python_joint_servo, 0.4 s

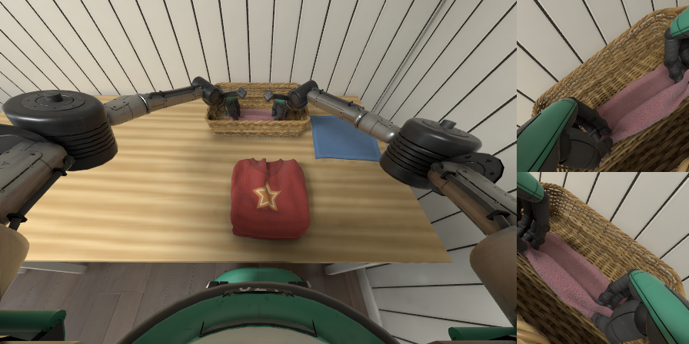R joints 76 16 -80 47 61 -38 30, 718 -74 32, 6 15 -99, 98 17 9, 3, tips 17 41 123, 21 60 126, 4 59 126, -13 55 122, -28 56 109. L joints 87 17 -104 46 80 -31 32, 724 94 39, 6 -14 -99, -98 17 -9, 0, tips 19 -45 122, 22 -62 126, 4 -58 125, -12 -54 121, -27 -56 109. Torso joints 256. Base. Head 0 49. Camera 125 0 498, 57 0 -82, 0 -100 0
right.servo_j([1.332, 0.282, -1.398, 0.814, 1.066, -0.668, 0.516])
right.gripper.move(0.003)
right.move_thumb(0.017, 0.041, 0.123)
right.move_index(0.021, 0.060, 0.126)
right.move_middle(0.004, 0.059, 0.126)
right.move_ring(-0.013, 0.055, 0.122)
right.move_little(-0.028, 0.056, 0.109)
left.servo_j([1.519, 0.304, -1.812, 0.810, 1.403, -0.533, 0.551])
left.gripper.move(0.000)
left.move_thumb(0.019, -0.045, 0.122)
left.move_index(0.022, -0.062, 0.126)
left.move_middle(0.004, -0.058, 0.125)
left.move_ring(-0.012, -0.054, 0.121)
left.move_little(-0.027, -0.056, 0.109)
torso.move(0.256)
base.move(0.000, 0.000, 0.000)
head.move(-0.001, 0.849)

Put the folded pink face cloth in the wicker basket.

right.servo_j([1.337, 0.288, -1.395, 0.826, 1.064, -0.677, 0.521])
right.gripper.move(0.020)
right.move_thumb(0.014, 0.029, 0.125)
right.move_index(0.021, 0.063, 0.125)
right.move_middle(0.004, 0.063, 0.125)
right.move_ring(-0.013, 0.063, 0.122)
right.move_little(-0.028, 0.065, 0.109)
left.servo_j([1.529, 0.314, -1.811, 0.829, 1.396, -0.542, 0.562])
left.gripper.move(0.020)
left.move_thumb(0.014, -0.028, 0.125)
left.move_index(0.021, -0.063, 0.125)
left.move_middle(0.004, -0.064, 0.125)
left.move_ring(-0.012, -0.063, 0.121)
left.move_little(-0.027, -0.066, 0.109)
head.move(-0.001, 0.848)
